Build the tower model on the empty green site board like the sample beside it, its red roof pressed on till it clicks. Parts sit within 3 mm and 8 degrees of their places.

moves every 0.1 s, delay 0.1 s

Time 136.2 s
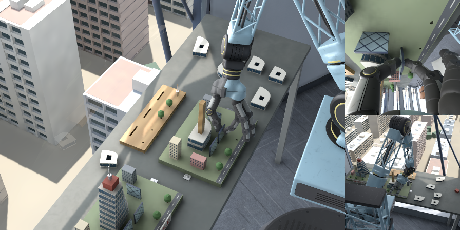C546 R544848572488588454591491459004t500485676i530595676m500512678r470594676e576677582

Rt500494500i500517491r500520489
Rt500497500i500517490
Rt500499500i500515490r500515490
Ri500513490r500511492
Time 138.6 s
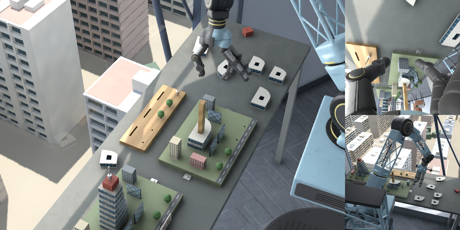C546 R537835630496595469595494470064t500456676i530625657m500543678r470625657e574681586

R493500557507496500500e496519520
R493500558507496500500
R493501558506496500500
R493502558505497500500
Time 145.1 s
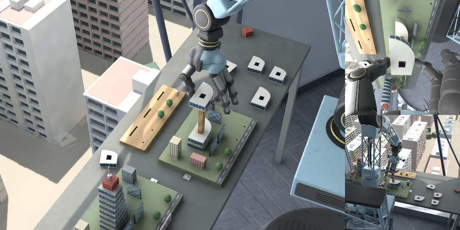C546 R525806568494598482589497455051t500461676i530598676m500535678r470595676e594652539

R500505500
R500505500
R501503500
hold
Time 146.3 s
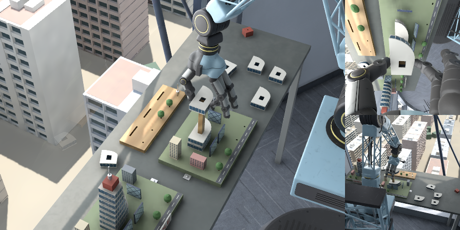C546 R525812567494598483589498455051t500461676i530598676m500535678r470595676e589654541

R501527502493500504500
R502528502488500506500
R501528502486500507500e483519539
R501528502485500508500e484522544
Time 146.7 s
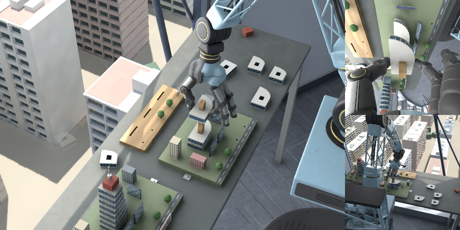C546 R525822568490596474590497455051t500461676i530598676m500535678r470595676e584658550

R501528502485500508500e487524548
R501527502488500507500
R501527501492500505500
R500526500
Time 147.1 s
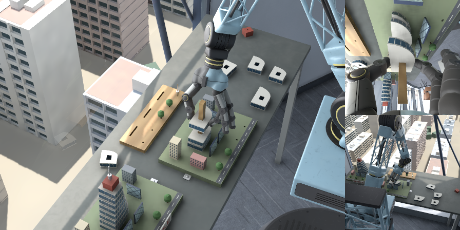C546 R525833568481588456590497456051t500461676i530597676m500535678r470595676e578668568

R500524500t500506499m500491498
R500517500t500502500m500497500
R500509500t500499500m500501500
R501503500
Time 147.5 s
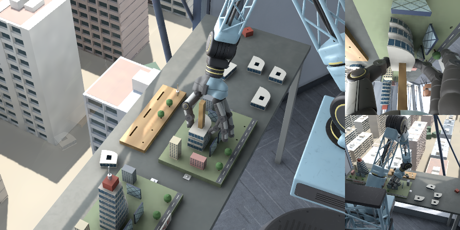C546 R525842568479586453590498456052t500461676i530597676m500536678r470595676e574675577

Rt500499500m500501500
R500500500t500499500
Rt500497500m500503500
Rt500493500i500509495m500507500r500510495
R500500500t500494500i500516491r500519489
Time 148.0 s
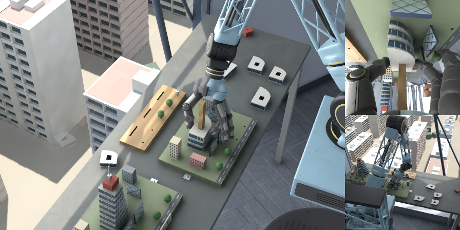C546 R525843568479586453590498456056t500459676i530598676m500538678r470595676e573676577

Rt500497500i500516490r500520488
R500499500i500513491r500518488
R500495500r500511492
R501488500i500507494r500508494
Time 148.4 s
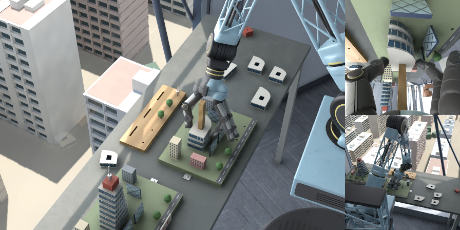C546 R525843568479586454590498456067t500454676i530613667m500544678r470616664e573676577

R502478502
R506470505i500505496
R515474514502500499500i500505496r500501499
R526484522504500497500t500498500i500506495m500502500
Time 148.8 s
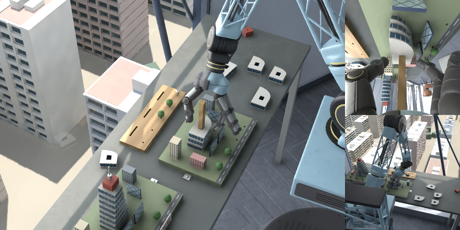C546 R526835569479586454590498456067t500454676i530616664m500544678r470624658e578670572

R534494530505500497500i500505496
R538498534506500497500i500504496
R541500536506500496500
R541500536506500496500i500502498
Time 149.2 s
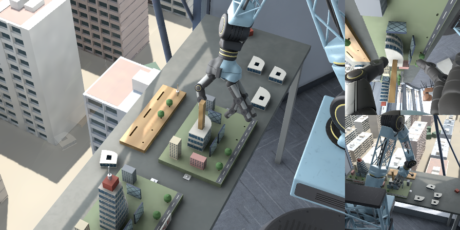C546 R539831580482590460590499456069t500453676i530622659m500545678r470624657e584665569

R540500535506500496500
R541500536507500496500
R541501535507500495500e511498505
R540505535507500495500
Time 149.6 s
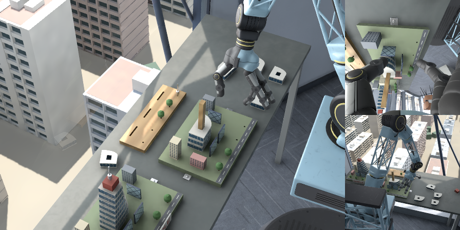C546 R555831595486593467589498455070t500452676i530624657m500546678r470624657e589664570

R541517536507500496500
R540530535506500496500
R538541534506500496500
R534543531506500496500
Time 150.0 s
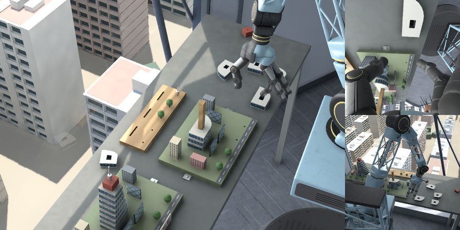C546 R572837610490596476589498455070t500452676i530624657m500546678r470624657e592667578

R525533521505500497500
R514519512
R505508504
hold
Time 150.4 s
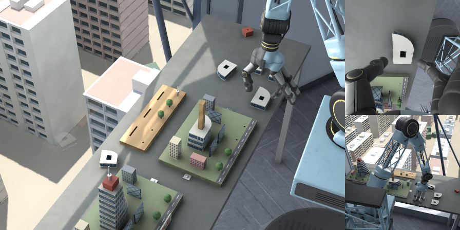C546 R582850619494598481589497455070t500452676i530624657m500546678r470624657e591675590

R500501500
hold
hold
R501500500501500500500
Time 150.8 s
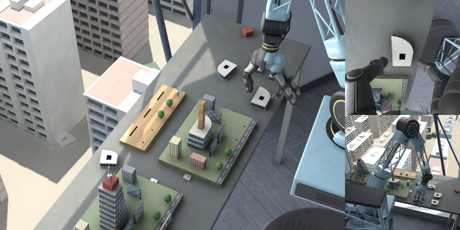C546 R583851619494598481589497455070t500452676i530624657m500546678r470624657e590676591

R501501500
R501505500
R500511500
R500516500
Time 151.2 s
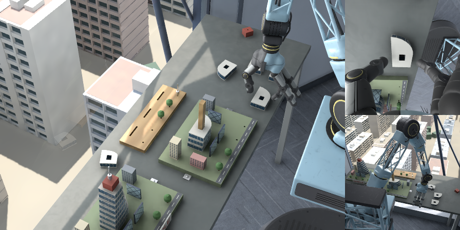C546 R583852620494598482589497455070t500452676i530624657m500546678r470624657e590676591

R500518500t500502500m500498500
R500514500t500505500m500495500
R500508500t500509500m500491500
Rt500511500m500489500
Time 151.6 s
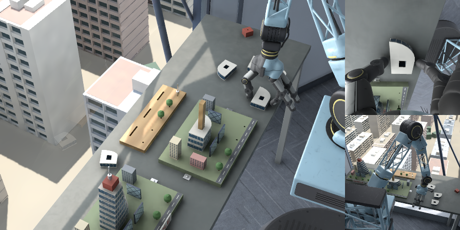C546 R583858620494598482589497455065t500455676i530624657m500543678r470624657e589680596

R501502499t500501500m500499500
R501502499500501499500t500505500i500498502m500494499r500498502
Rt500507499i500493506m500490498r500493506
Rt500510498i500493506m500488497
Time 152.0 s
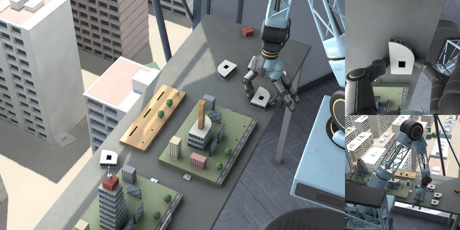C546 R583858620494598483589498455054t500458676i530624658m500536678r470624658e590680597

Ri500492506r500492506
Rt500510499i500492506m500490498r500492506
Ri500492506r500492506
Ri500492505r500492505
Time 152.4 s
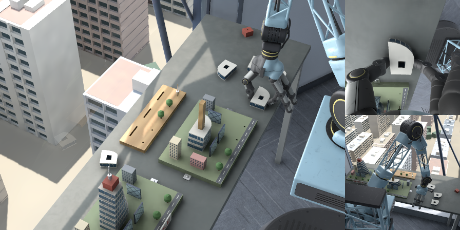C546 R583859620494598483589498454051t500460676i530614666m500534678r470614666e590680597

Ri500492505r500492505
Ri500492505r500492505
Ri500492505r500492505
R500501499
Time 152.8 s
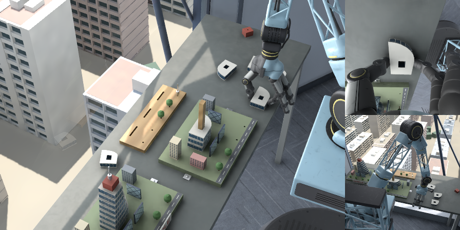C546 R583858620493598483589498454051t500460676i530604672m500534678r470604672e590680597

R497496496
R491489491
R479472481
R468457472e491468449
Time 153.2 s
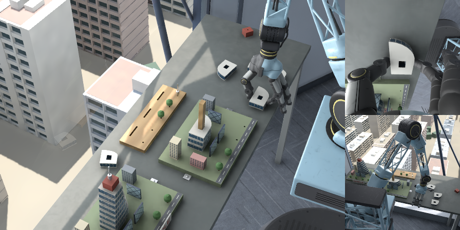C546 R580856617494598483589497454051t500461676i530600675m500535678r470600675e589679594

R461448466
R461447465
R459446465
R459445464
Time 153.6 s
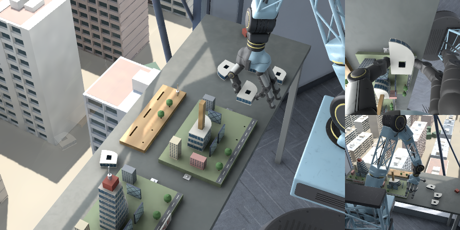C546 R565835604494598483589497454051t500461676i530600675m500535678r470599675e587665571

R458444463
R457443463
R456444462
R456446461
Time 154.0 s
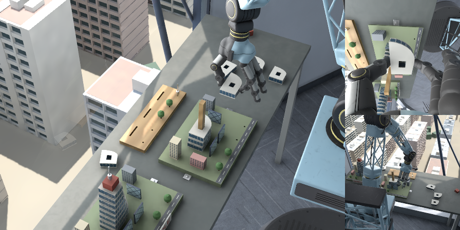C546 R548812589495598483589497454051t500461676i530600675m500535678r470599675e594654546

R456458462
R456473463498500501500
R462489468
R471500476
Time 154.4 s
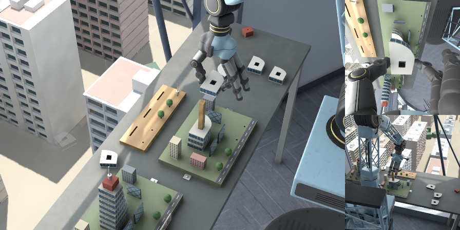C546 R529797572494598482589497454051t500461676i530600675m500535678r470599675e601650534

R483511486
R492521494e484506509
R498522499
R501516501
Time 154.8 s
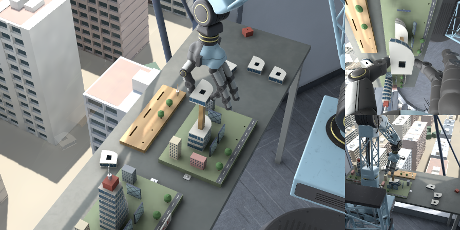C546 R525803567494598482589497454051t500461676i530600675m500535678r470599675e596651535

R501508500
hold
hold
R500500500
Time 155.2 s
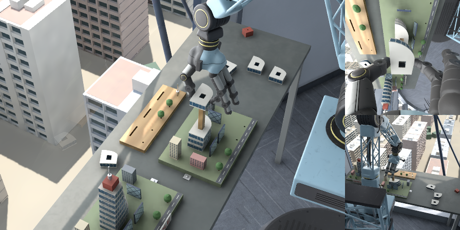C546 R525806568494598481589497454051t500461676i530600675m500535678r470599675e593652537

hold
R500500500501499500500
R500500499502499500500
R501503499
R501505500501500500500
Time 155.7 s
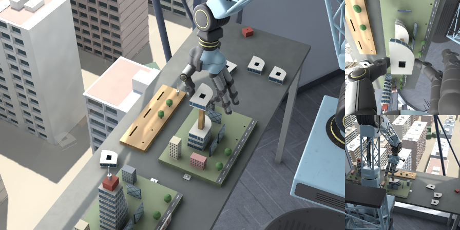C546 R525806568494598483589498455051t500461676i530600675m500535678r470599675e593652536

R500506501
R500504500
hold
hold
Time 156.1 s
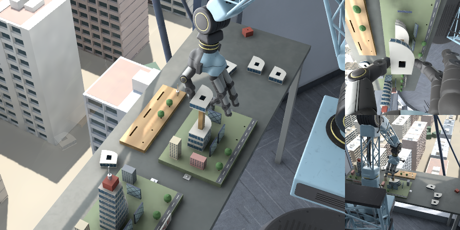C546 R525808568494598483589498455051t500461676i530600675m500535678r470599675e592653536

R500500500
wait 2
R500501500
R500504500
R500511500
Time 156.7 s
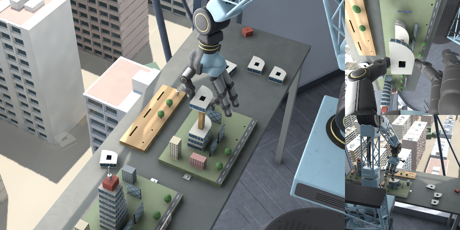C546 R525808567494598483589498455051t500461676i530600675m500535678r470599675e592653537

R500519500
R500524500
R501526501499500501500
R501526501497500502500
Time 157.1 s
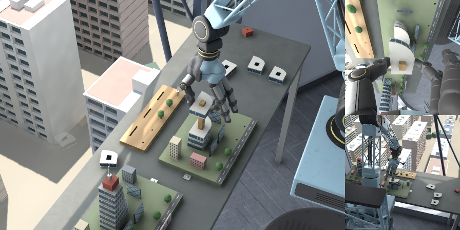C546 R525818567494598483589498455051t500461676i530600675m500535678r470599675e585656540

R501527501496500502500
R500527501496500502500
R500527501496500502500
R501526501496500502500
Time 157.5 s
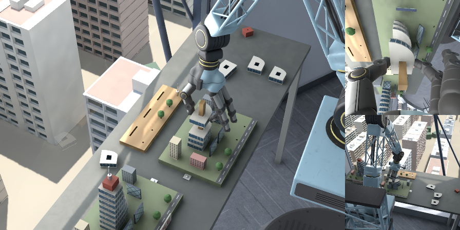C546 R525828568492597478589498455051t500461676i530600675m500535678r470599675e579660547

R501525500497500502500t500507498i500499500r500500499
R500519500t500503499m500495499r500500499
R500512500t500499500i500501500m500501500r500501500
R500505500i500501500r500501500
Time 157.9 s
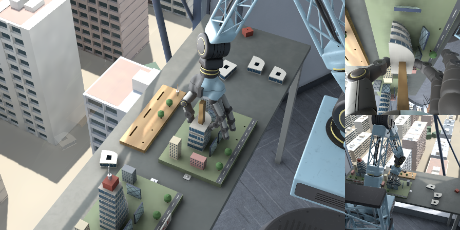C546 R525837568490596475589498455052t500460676i530598675m500536678r470599674e573666555

Rt500499500
Rt500499500m500501500
Rt500498500m500502500
Rt500494500i500504497m500507500r500504498
Rt500494500i500513492m500507500r500514491
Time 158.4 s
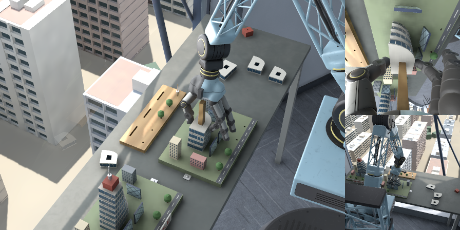C546 R525837568490596475589498455056t500458676i530600675m500538678r470600675e572666556

Rt500496500i500515491m500505500r500515491
Ri500515489r500514490
R500495500i500511492r500512490
R500489500i500510492r500510492
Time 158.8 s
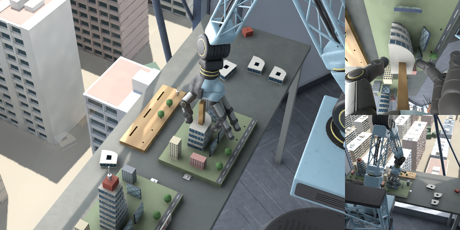C546 R525837568490596475589498455066t500454676i530617663m500544678r470617663e572666556

R501478503i500507494r500507494
R503470508
R506473522
R511484537
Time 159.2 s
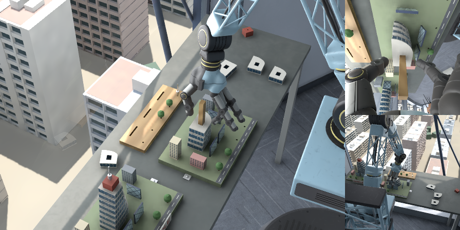C546 R526828570489596475589498455067t500454676i530624658m500544678r470621660e577662552

R514495551t500498500m500502500r500503497e506503521
R517499556500501499500r500503497e503507525
R517500557502502499500e501507522
R517500556504503498500r500503497e499507517
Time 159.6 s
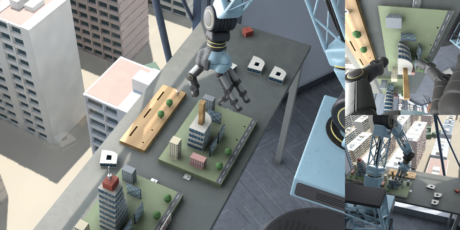C546 R532825590490596475589498455069t500453676i530624657m500545678r470619662e581662558

R517500556506504497500r500503497e497507515
R516500556506504496500r500506494
R516500556506505496500
R516501556506505496500
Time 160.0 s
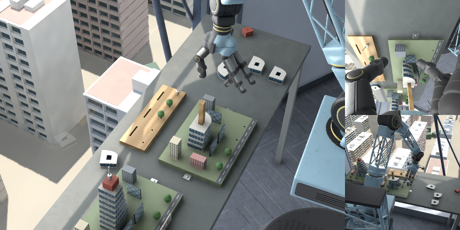C546 R538825613493598482587497450070t500452676i530624657m500545678r470618663e580665565

R516502556506504496500
R516506556506504496500
R516520556506504496500
R516536556506505496500e484531536
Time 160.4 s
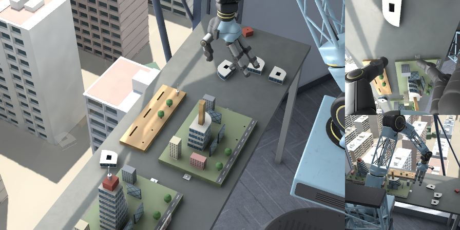C546 R545827637497599489583497444070t500452676i530624657m500545678r470619662e576671572

R516549554506504496500e482539542
R515552552506504497500
R511543539505503498500
R507528525504502499500
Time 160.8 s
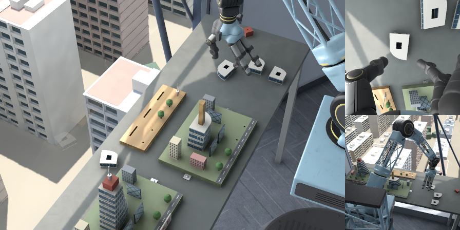C546 R551846658502600496579496439070t500452676i530624657m500545678r470619662e569686588

R503512511
hold
hold
R500500499
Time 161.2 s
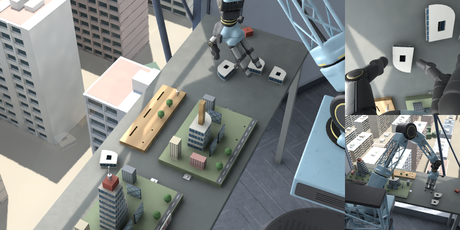C546 R553851663502600498579497439070t500452676i530624657m500545678r470619662e567692593

hold
R500501499500501499500
R500501498
R500504498
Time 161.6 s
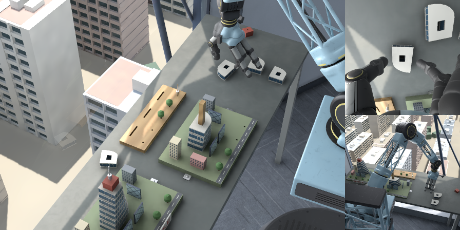C546 R553851663503600498578497438070t500452676i530624657m500545678r470619662e567692593

R501509499
R501515500
R500519500t500501500m500499500
R500516500t500504500m500496500
